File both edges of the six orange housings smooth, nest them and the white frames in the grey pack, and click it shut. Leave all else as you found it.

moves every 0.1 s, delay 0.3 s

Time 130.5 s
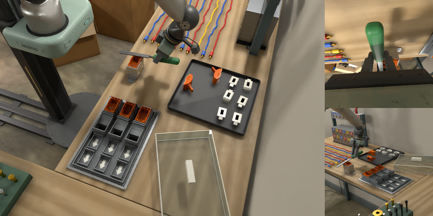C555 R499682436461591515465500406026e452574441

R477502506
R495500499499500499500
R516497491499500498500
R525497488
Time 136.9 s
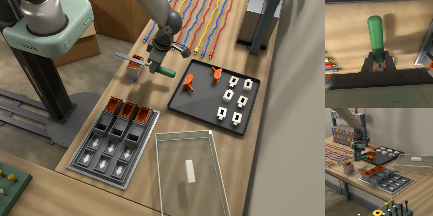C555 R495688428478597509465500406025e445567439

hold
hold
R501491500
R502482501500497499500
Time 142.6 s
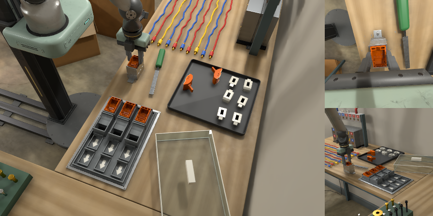C555 R476687438500600500594500465035e424555436

R499464498
R498466487500500501500
R496473474
R495480459501500502500e484501488
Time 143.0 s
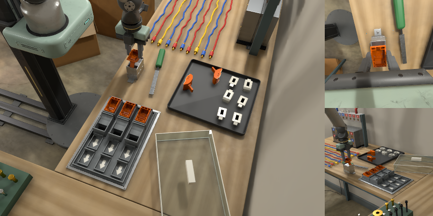C555 R476678438500600500594500465035e418551439

R493486448501500503500e489506479
R492494441501500503500
R492501441501500503500
R491507441501500503500
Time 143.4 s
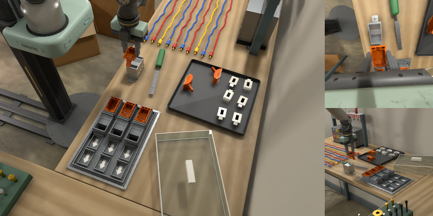C555 R474666424498600501594502465035e409548440

R491512442501500503500
R492517443501500503500
R492522446500500503500
R493524452500500503500
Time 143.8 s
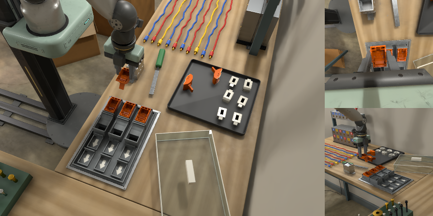C555 R471667397493600503593508465035e408554427

R495522461500500502500
R496517473500500501500
R497511483
R499505492
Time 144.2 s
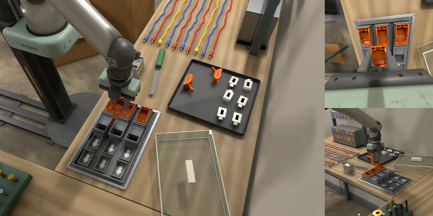C555 R468677375488599505593512465035e411566413

hold
hold
hold
R501500500
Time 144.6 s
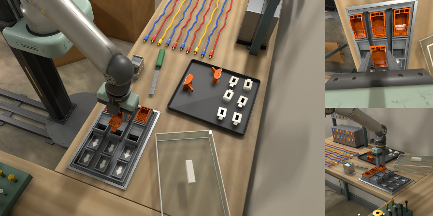C555 R467681368488599505593513465035e412572407

R500502500
R500509500
R500517501501499501500
R500521501
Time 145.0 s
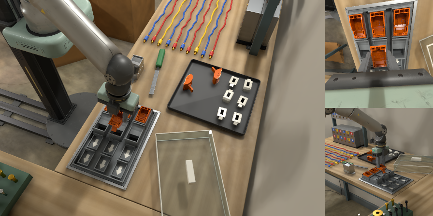C555 R467681368488599504593513465035e412572407

R500520500
R500513500
R500506499
R501502499500500499500
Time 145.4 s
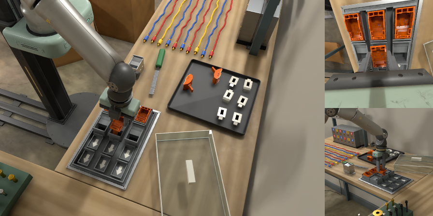C555 R467689368487599505593514466035e414575405

R502501499499500498500e495501498
R501502499498500494500
R500503499497500491500
R499503500497500492500
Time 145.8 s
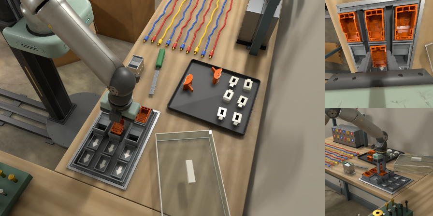C555 R467691368488599505593513466035e414577404

R499503501498500495500
hold
hold
hold
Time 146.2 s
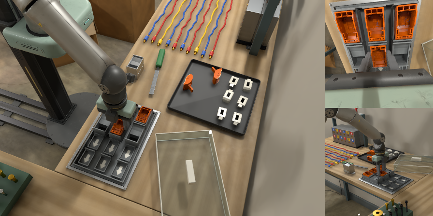C555 R467693368499600501594501466035e409575404

hold
hold
hold
hold
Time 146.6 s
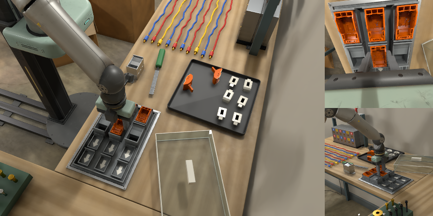C555 R467693368500600501594501466035e409575404

R500500500500500500510
R500500500500500500508
hold
hold
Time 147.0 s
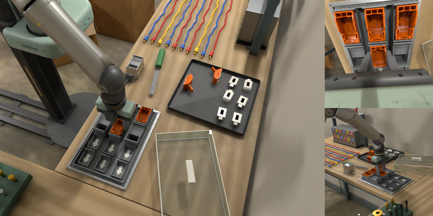C555 R467693368500600501594501466035e409575404

R500496500
R500487500
R505481504500505499500
R516482513499513497500
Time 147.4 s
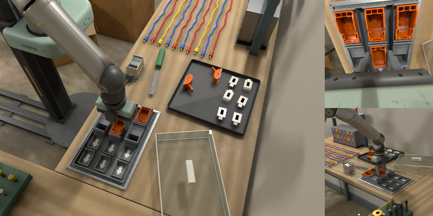C555 R467693368500600501594501466043e409575404

R528488525498523495527
R540496534498532492500
R547502540498538490500
R548504542500540489500
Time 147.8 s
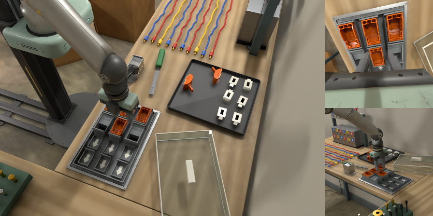C555 R474685374504600499585496448048e411569410

R549504543501540488500
R548504541502540488500
R549504542504540487500
R549503542505539485500
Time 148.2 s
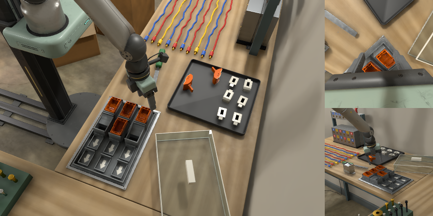C555 R495687392518598492540485409070e426564424

R545503540506536486500
R539503535506531488500
R531502526505524490500
R521501518503516492500
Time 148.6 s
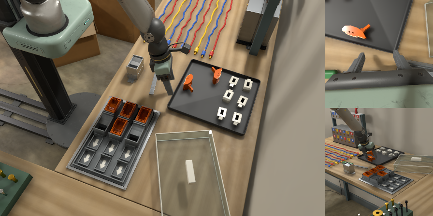C555 R513688409530594485486489402070e439564438

R512501511502509495500
R505501505501504498500
hold
hold
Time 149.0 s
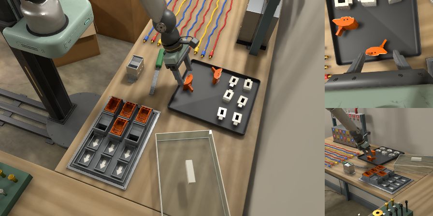C555 R525689419537591480454499411070e450566453

R499509500
R499519501500501500500
R499522501
R499519501
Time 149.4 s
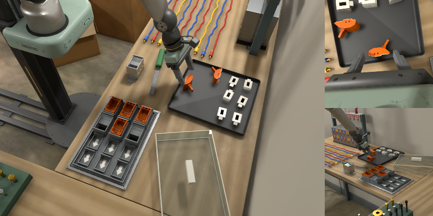C555 R526690420537591480453500412070e452567455

R500511500
hold
hold
hold
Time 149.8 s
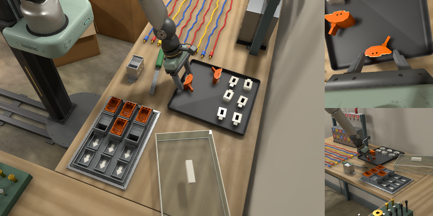C555 R525698420537591480452500412070e455571455

R500500500500500501487
hold
hold
hold
R500499500500500500496
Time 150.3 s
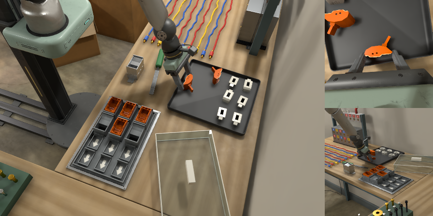C555 R525698420537591480452500412061e456571455

R500491500
R499481500500500501500
R492476502503499507500
R484476505507498516500
R474481508511498527500
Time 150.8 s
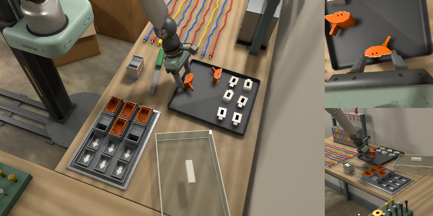C555 R525694420536591480452500412061e454569455

R467487512514497535500
R462489513517496539500
R461486513518496540500
R461484514519497540500
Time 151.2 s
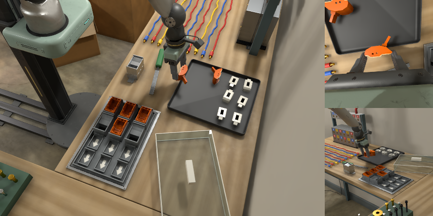C555 R517686423508599492455496411061e450566453

R463484514519498539500
R468485511518498534500
R474487509515498528500
R481490506511499521500
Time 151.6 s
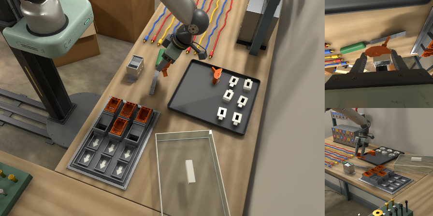C555 R500680429451585516463495407061e457576447

R488494504507500514500
R494497502504500507500
hold
hold
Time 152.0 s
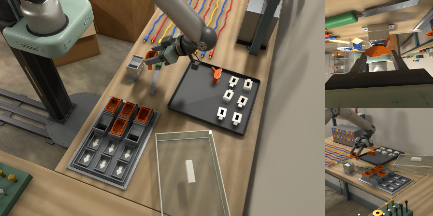C555 R489674432422555529465500406061e465591442

R492501503
R483501507499500500500
R475500510
R470501512499500499500
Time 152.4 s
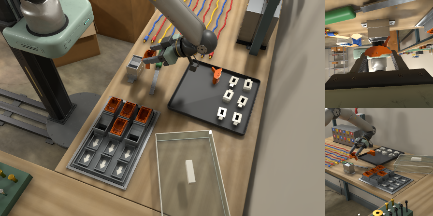C555 R488674432421553530465501406061e465592442

R475508509
R485516506
R494519502
R498516500
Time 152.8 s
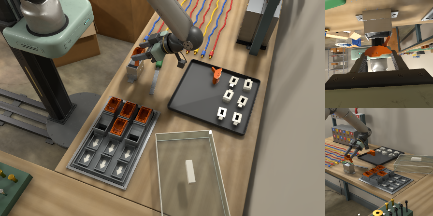C555 R476675437421555529465500406061e460582444

R499511500
R499506500
R498503500
R497503500500500501500
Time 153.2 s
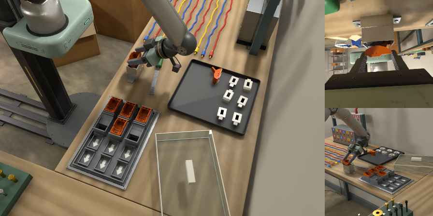C555 R474682437421554529465500406061e462584443

R498504500502500505500
R500504500503500508500
R501505499503500507500
R501505499502500505500
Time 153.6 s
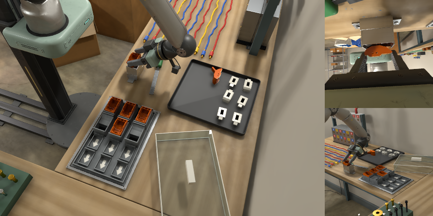C555 R473683437420552529465499406061e462585443

hold
hold
hold
R499501500500500500511
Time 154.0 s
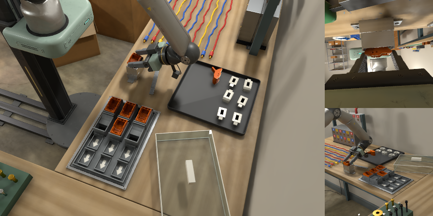C555 R474684437415543531466499406061e466593441

hold
hold
R499500500
R500495500
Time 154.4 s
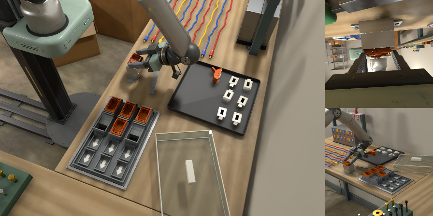C555 R474684437415542531466499406072e466593441

R500486500
R502481501501495497500
R506483502502487492500
R511492503503477487473
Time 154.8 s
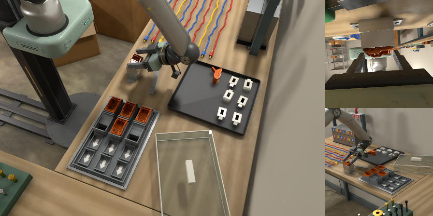C555 R474683437415543531466499406072e466593441

R515502504504468484500
R518509505504463484500
R519512505503460486500
R520513504501458488500
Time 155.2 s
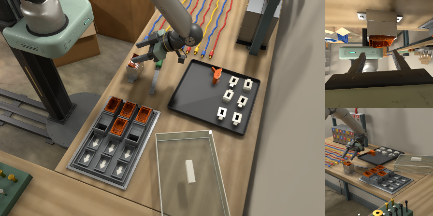C555 R477677438417554511492506401051e463584446

R521514505500458491500
R522515506498458494500
R522516506496458497500
R520515506495461499500
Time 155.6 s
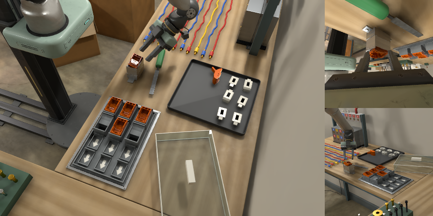C555 R486683440437570466553506415045e461576458

R518513505494467500500
R514511505494475500500
R509508504496483500500e504504510
R505504501498491500500
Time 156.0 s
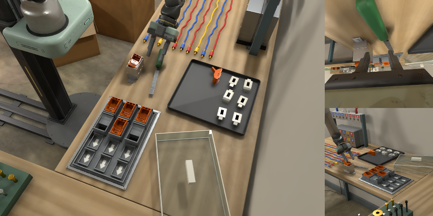C555 R495690443471569433592501461045e462575470

R502501499499497500500
hold
R500500500
hold
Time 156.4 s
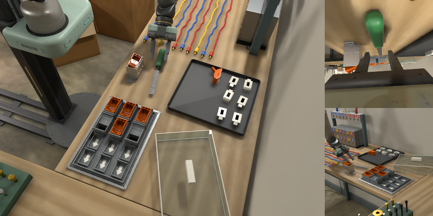C555 R499692444487565425598499482045e463576476

R500504500
R500511501500500501500
R500516501
R500516500
R500512500
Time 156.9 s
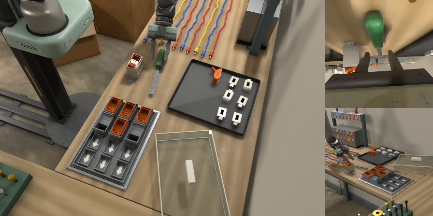C555 R499693444487565425598499482045e463577476

R500506500
hold
hold
hold
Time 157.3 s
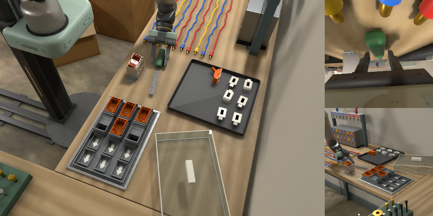C555 R499699444486564425598500482045e467581476

R500500501500500500493
hold
R500500500500500500493
hold
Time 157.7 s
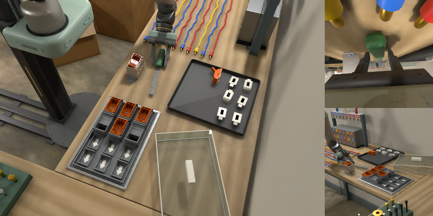C555 R499700444486564425598500482040e467582476

R500500500500500500493
R500500500
R500500500500500500493
hold
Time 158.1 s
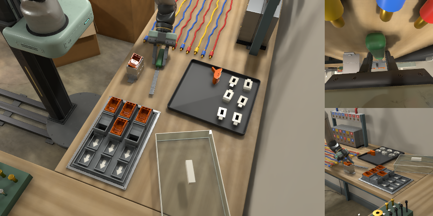C555 R499700445486564425598500482025e467582477

R500495500
R500486500500500500504
R499476499500503500500
R498468497500510499500
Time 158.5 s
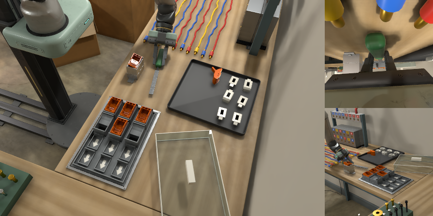C555 R499700445486564425598500482025e467582477

R496468494499521498500
R494474492499532498500
R493480490500539497500
R491484487500542496500
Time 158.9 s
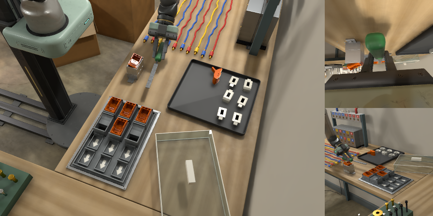C555 R498688444479565427596499472025e463575475

R488488486501543496500
R487492486502543496500
R486495484502543496500
R484499484503543495500
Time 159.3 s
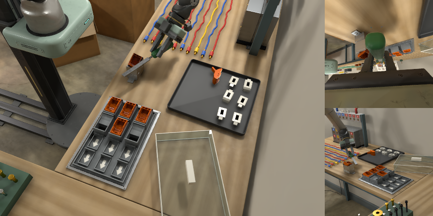C555 R494680439444567450563495422025e463576467

R484502485503539495500
R486504487503533496500
R489505491502526497500e488500474
R492504493501518498500
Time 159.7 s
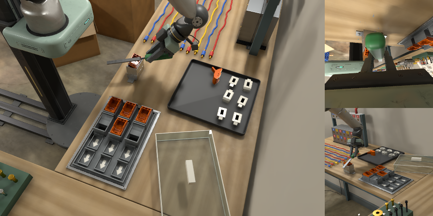C555 R488678432431572496501496400025e461578453

R496502496501510498500
hold
R500500500500500500500
hold
